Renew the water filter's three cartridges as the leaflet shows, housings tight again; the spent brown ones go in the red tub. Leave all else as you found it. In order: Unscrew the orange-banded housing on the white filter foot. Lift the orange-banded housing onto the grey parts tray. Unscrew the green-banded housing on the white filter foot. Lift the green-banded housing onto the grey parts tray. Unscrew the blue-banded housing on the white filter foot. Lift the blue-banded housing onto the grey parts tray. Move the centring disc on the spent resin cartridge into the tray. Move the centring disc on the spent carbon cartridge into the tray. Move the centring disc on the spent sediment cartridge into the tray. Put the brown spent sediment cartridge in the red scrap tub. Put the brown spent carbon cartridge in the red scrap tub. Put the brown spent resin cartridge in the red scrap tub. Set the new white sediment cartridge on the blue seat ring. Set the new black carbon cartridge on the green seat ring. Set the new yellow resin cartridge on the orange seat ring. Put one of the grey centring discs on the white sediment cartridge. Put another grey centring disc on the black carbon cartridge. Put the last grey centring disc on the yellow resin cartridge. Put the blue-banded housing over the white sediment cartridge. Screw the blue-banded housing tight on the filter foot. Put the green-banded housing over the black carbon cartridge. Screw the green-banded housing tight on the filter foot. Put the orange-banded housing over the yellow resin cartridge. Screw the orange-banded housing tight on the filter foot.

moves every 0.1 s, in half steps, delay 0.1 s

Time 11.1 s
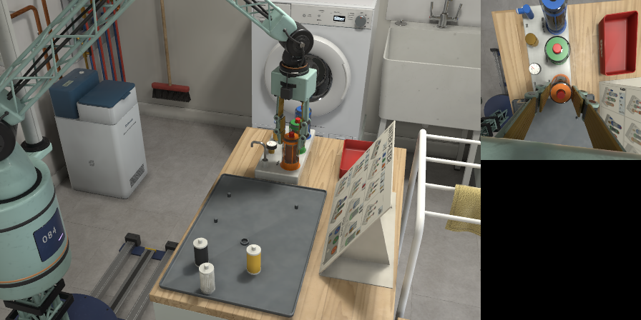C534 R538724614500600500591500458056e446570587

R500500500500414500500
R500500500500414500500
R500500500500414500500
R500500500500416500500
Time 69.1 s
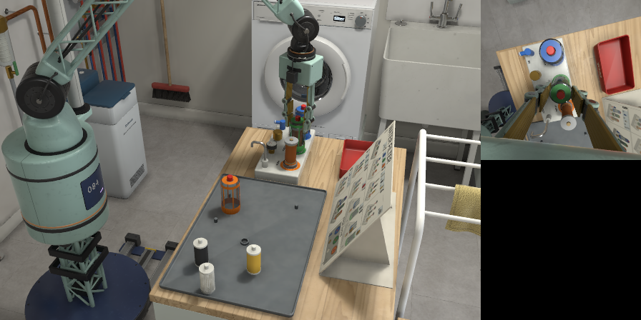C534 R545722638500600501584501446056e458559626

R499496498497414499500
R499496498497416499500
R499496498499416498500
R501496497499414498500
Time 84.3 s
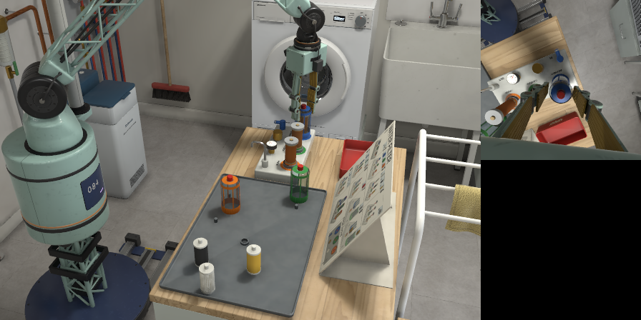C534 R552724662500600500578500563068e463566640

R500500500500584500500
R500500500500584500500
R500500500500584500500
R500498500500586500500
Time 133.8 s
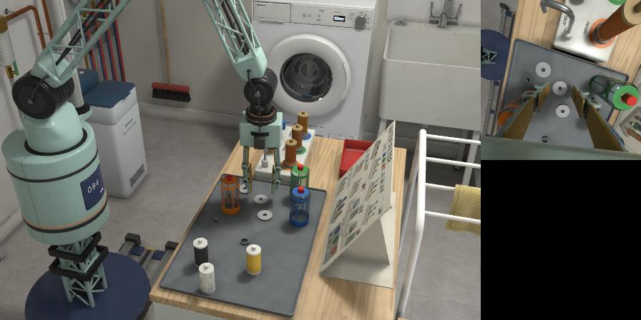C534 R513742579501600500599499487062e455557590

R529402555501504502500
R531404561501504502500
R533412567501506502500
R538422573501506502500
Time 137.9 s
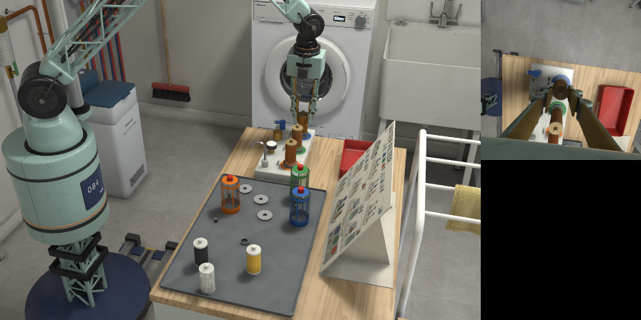C534 R552729662500600500596500471036e465568641

hold
R500486500
R500472500
R506452498
R516444492
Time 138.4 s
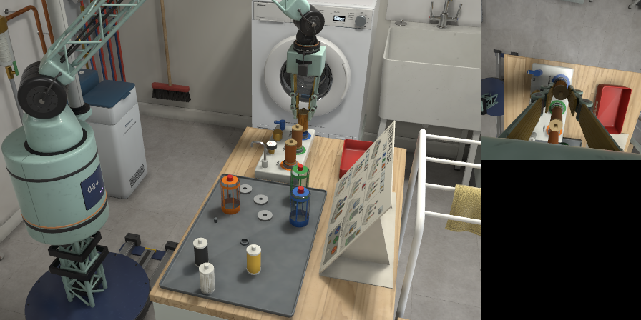C534 R552725662500600500596500471036e463567640

R538456482
R560480471
R584500461
R596502454
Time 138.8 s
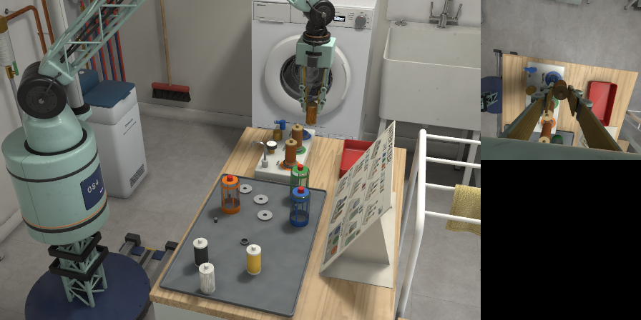C534 R561717658499600500596501471036e464566638

R602504452
R603506451
R602504452
R596504454
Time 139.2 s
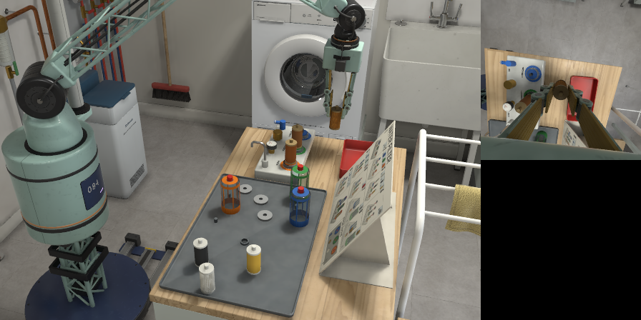C534 R582717649498600500596502471036e477581633

R582504461
R565504468
R545502477
R529502487
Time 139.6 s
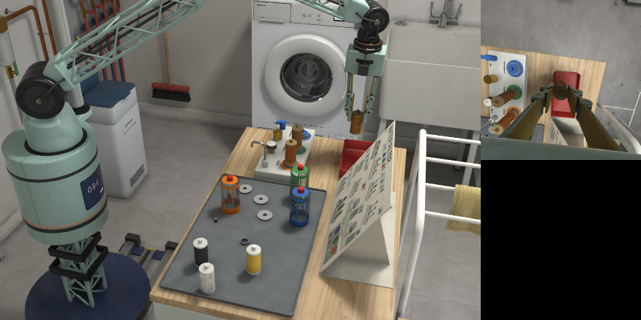C534 R597718641498600500596502471036e487595629

R513502495
hold
hold
hold
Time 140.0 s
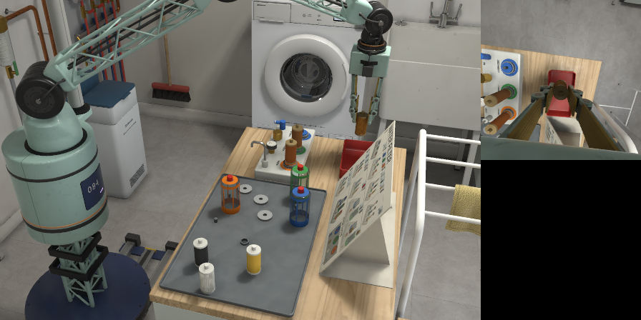C534 R600718640500600500596500471036e488598628

R500514500
R500530500
R500556500
R500570500
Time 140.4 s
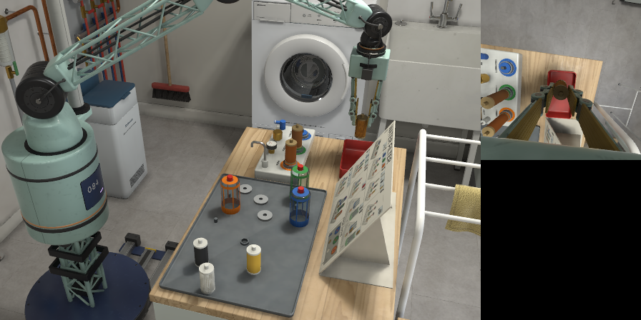C534 R600722640500600500596500471036e489599628

R502574499
R500568500
R500552500
R500540500
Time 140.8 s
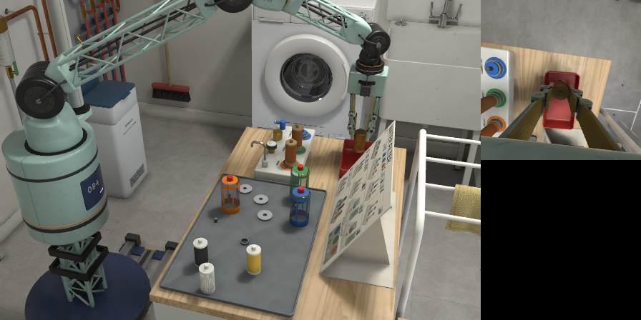C534 R600736640499600500596501471036e492605628

R500528500
R500518500
hold
hold
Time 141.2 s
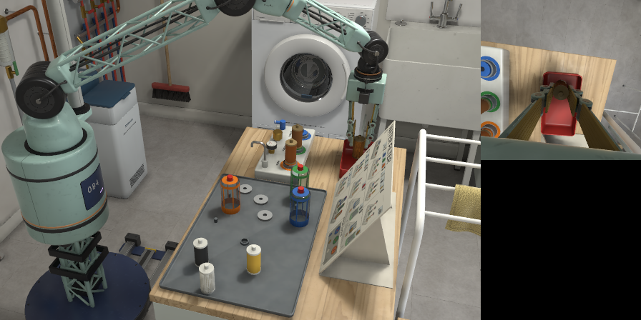C534 R600742640500600500596500471036e493608628

R500500500500500500522
hold
hold
hold
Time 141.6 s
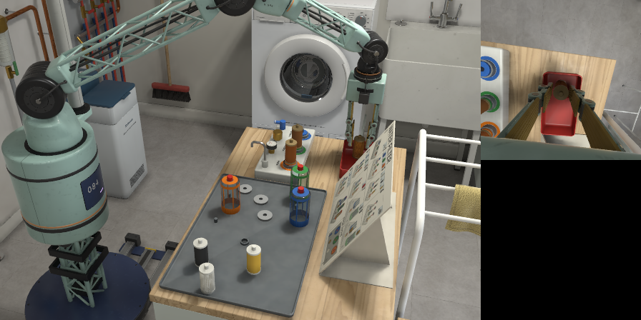C534 R600742640500600500596500471052e493608628

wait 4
R500498500
R500488500
R500472500
R500446500
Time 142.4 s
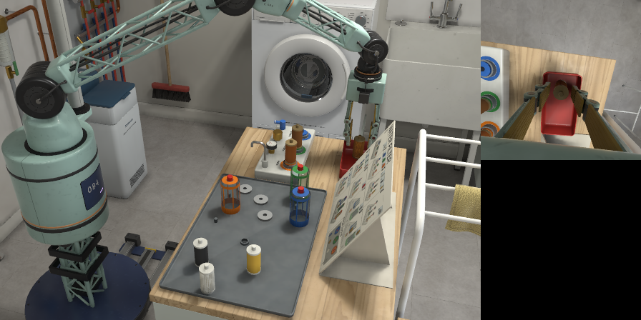C534 R600741640500600500596500471058e493607628

R496426501
R477424500
R452432498
R425444498
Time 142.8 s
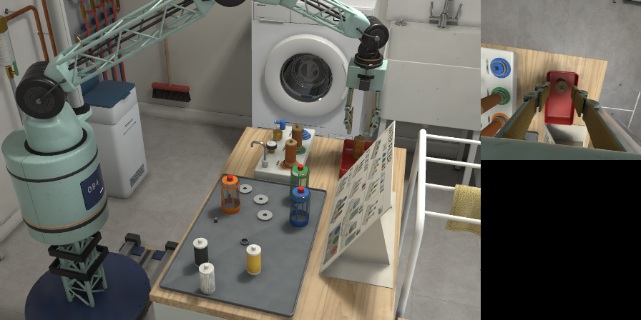C534 R599728640501600500596500471058e489599628

R406452499
R395460498
R392464497
R392466497
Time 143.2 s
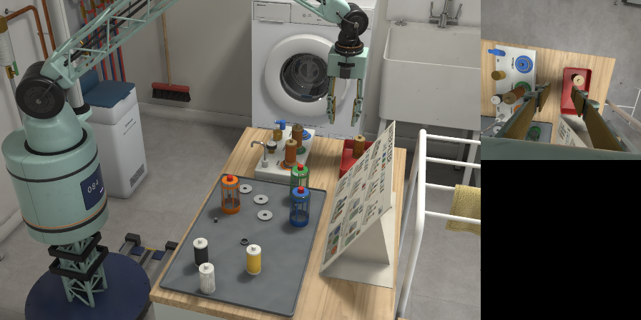C534 R581718640502600500596498471058e476578627

R392468497
R395478498
R399488497
R416504499
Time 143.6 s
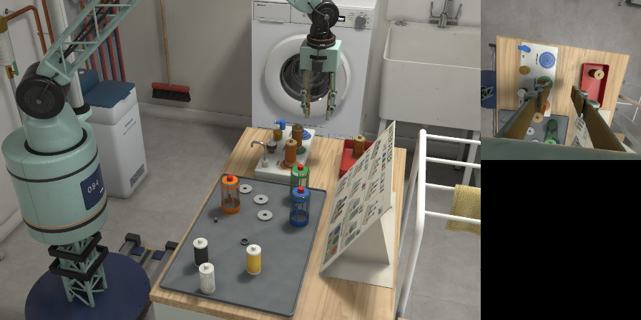C534 R559712639503600500596498471058e460561626

R437518498
R465526498
R487524499
R497514499
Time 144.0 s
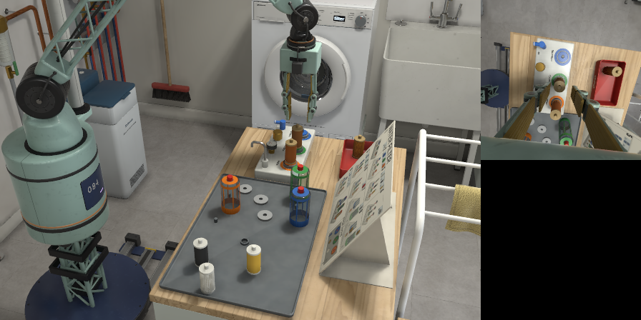C534 R545714638502600500596498471058e454554626

R500506500
hold
hold
R500510500
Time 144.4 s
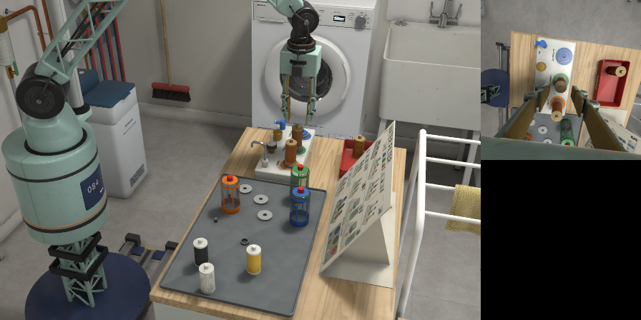C534 R545716638500600500596500471058e455556626

R500520500
R500536500
R500546500
R500546500
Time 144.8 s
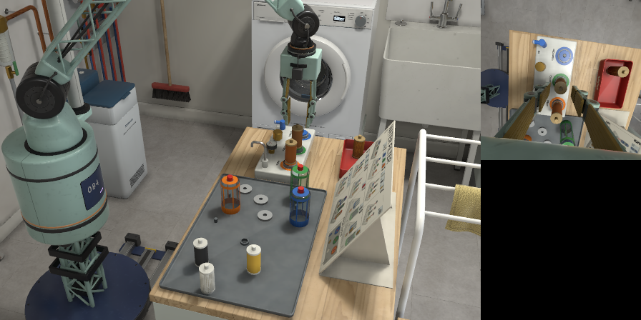C534 R545720638500600500596500471058e457558627

R500538500
R500524500
R500516500
hold
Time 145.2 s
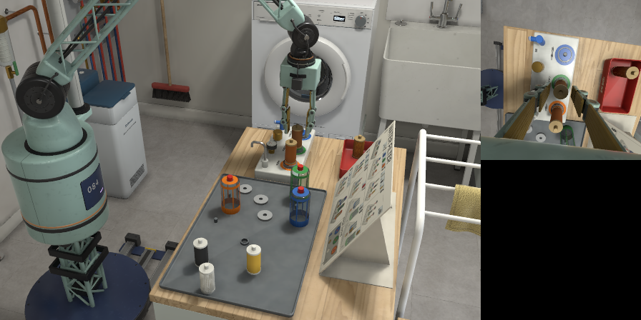C534 R545728638499600500596501471058e461561627

hold
hold
R500500500500500500469
hold
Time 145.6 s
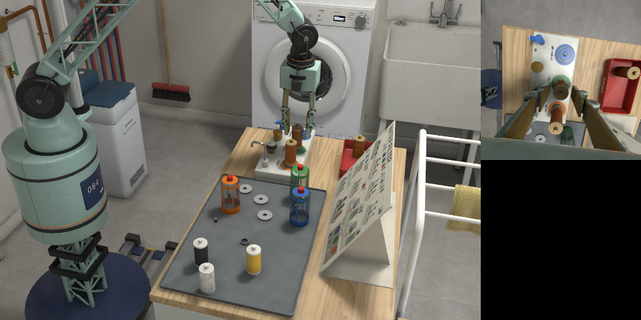C534 R545729638500600500596500471058e461562627

hold
hold
hold
hold
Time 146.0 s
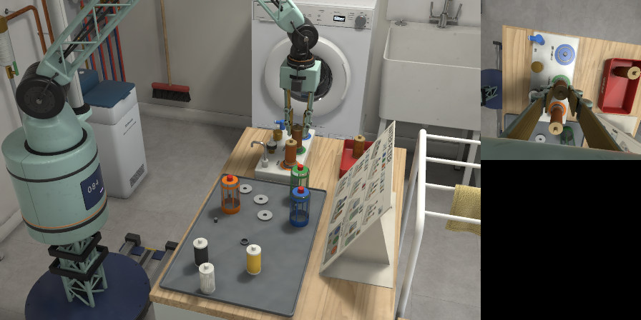C534 R545729638500600500596500471037e461562627

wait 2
R500486500
R500472500
R506450498
R518444496
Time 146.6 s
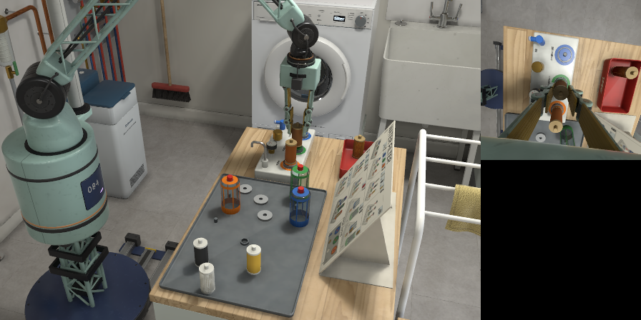C534 R545726638500600500596500471036e460560627

R541458491
R567482484
R590500479
R604502476
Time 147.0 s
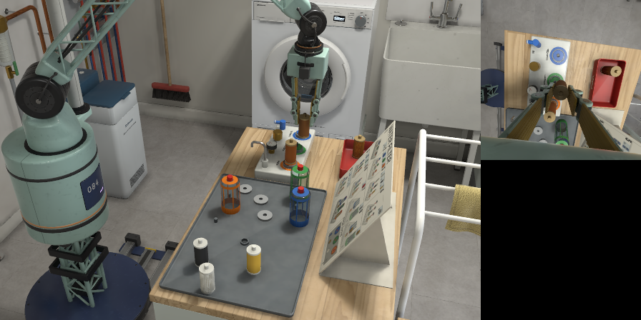C534 R553717636500600500596500471036e460561626

R611502476
R612504474
R610506474500500494500
R604506476
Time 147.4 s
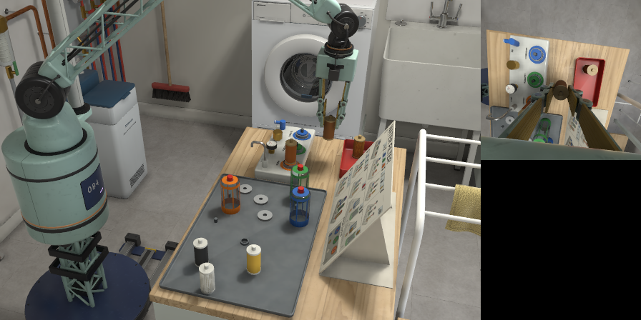C534 R574717632497600500596503471036e474575623

R589504480
R570502483
R549502488
R531504493
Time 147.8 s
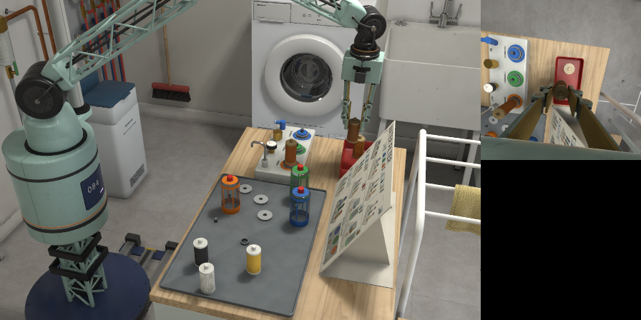C534 R593718628498600500596502471036e484590621

hold
R504502499
hold
hold
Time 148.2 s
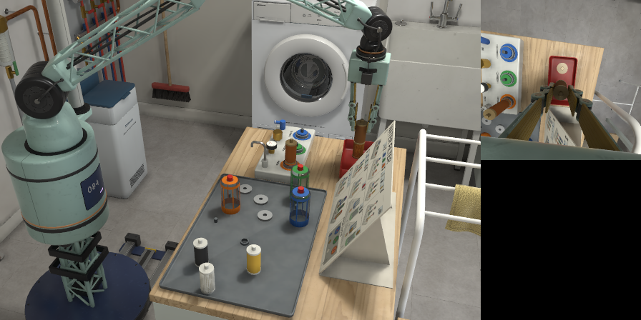C534 R597718627500600500596500471036e486593620

R501514502
R501530502
R502554499
R502570499
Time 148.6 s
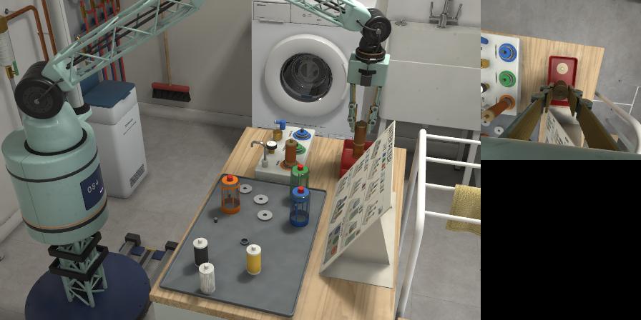C534 R597721627500600500596500471036e487594620

R500574500
R500568500
R498552501
R500540500
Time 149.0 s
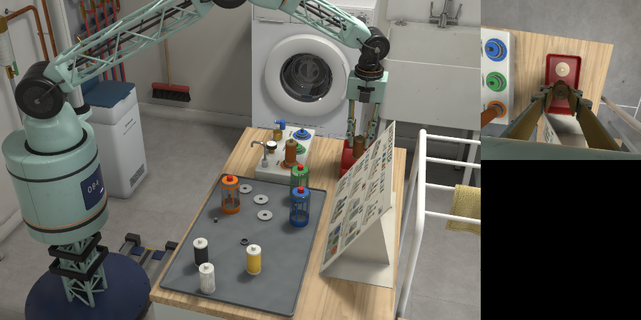C534 R597735627499600500596501471036e490600621

R500528500
R500516500
hold
hold
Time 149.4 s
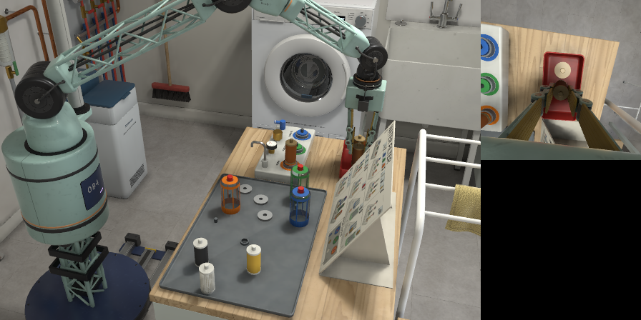C534 R597742627500600500596500471036e492603621

hold
R500500500500500500522
hold
hold
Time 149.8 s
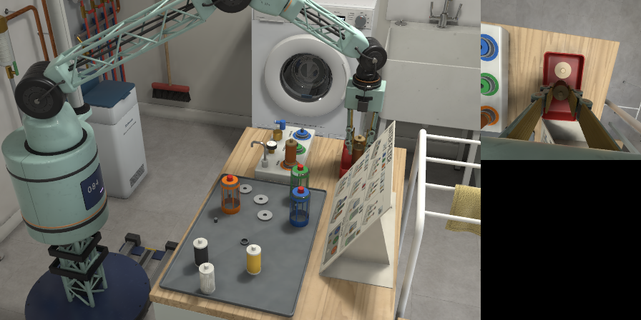C534 R597742627500600500596500471036e492603621

hold
hold
hold
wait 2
R500492500
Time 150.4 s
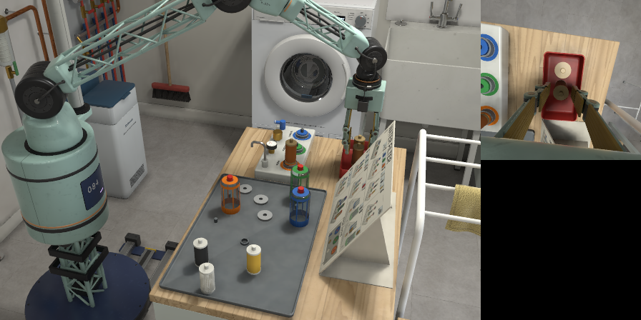C534 R597742627500600500596500471059e492603621

R500480500
R500456500
R500432500
R483420495
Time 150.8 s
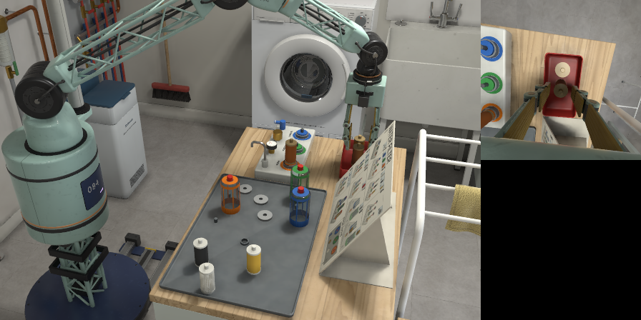C534 R597736627500600500596500471059e491601621

R456426491
R427440487
R408452483
R394460479
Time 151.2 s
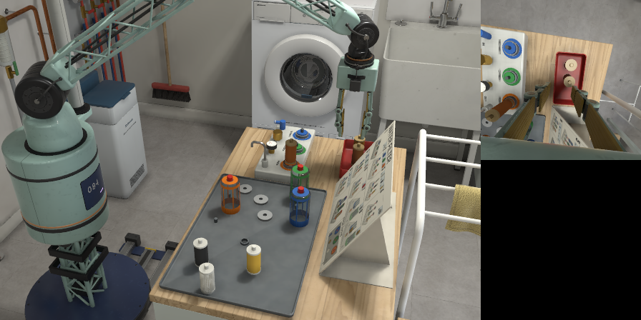C534 R587722625502600500596499471059e482586619

R389464477
R389466477
R389470477
R389474477
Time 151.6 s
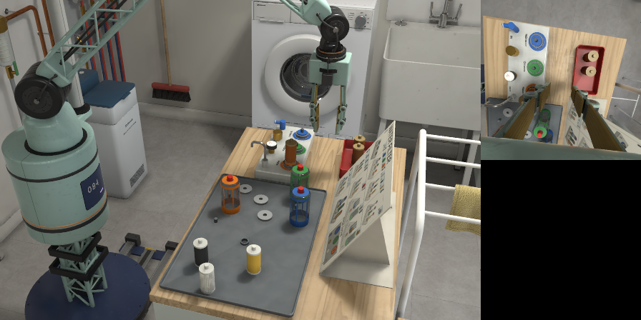C534 R564715620503600500596497471059e466566617

R389480477
R401494479
R420510485
R447524490
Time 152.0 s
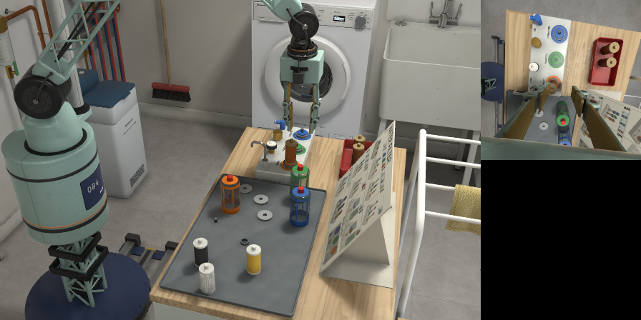C534 R543712615503600500596497471059e451552614

R473526495
R490520497
hold
hold
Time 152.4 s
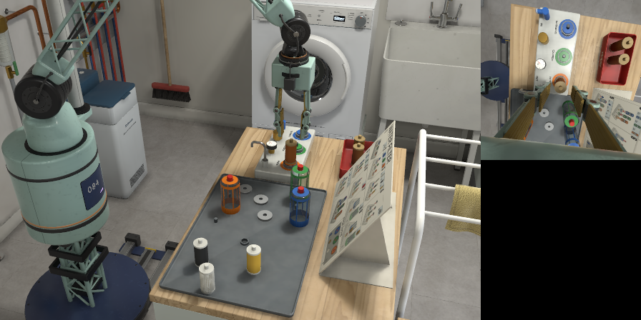C534 R538716614501600500596499471059e450551613

R500500500
hold
hold
R500508500
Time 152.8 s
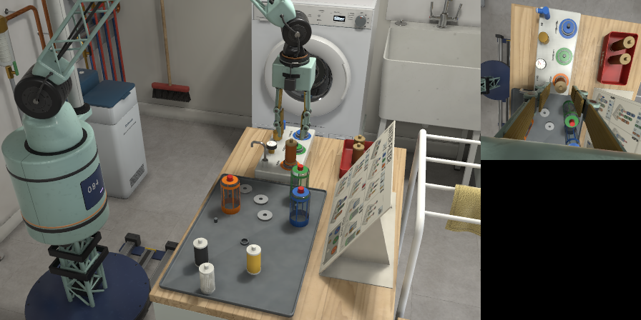C534 R538716614500600500596500471059e451551613

R500520500
R500536500
R500546500
R500546500
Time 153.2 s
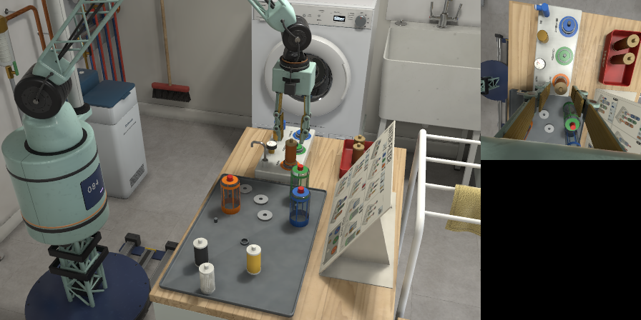C534 R538721614500600500596500471059e453553613

R500538500
R500524500
R500516500
hold
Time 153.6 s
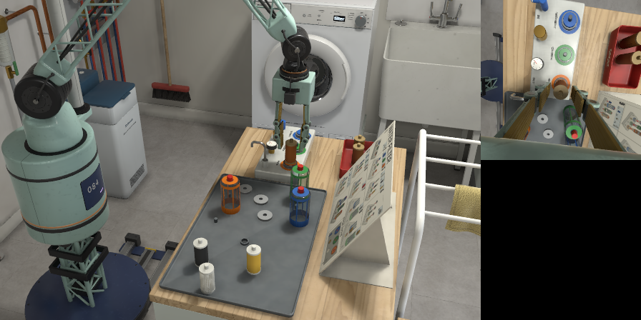C534 R538728614500600500596500471059e457557613

hold
R500498500500500500469
R500500500
hold
